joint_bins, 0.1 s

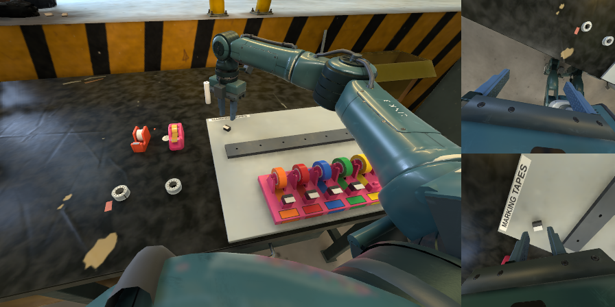R joints 92 27 -89 57 91 -93 -90, 604 -219 84, 0 0 -100, -87 -50 0, 37. L joints 12 127 19 113 -43 100 -150, 289 337 312, 0 0 -100, 0 -100 0, 110. Torso joints 266. Base. Head -22 45. Camera 105 -30 417, 66 -26 -70, -37 -93 0

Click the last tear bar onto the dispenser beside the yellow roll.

125 127 128 126 127 130 127 85 128 128 128 128 128 128 128 255 128 128 128 128 128 128
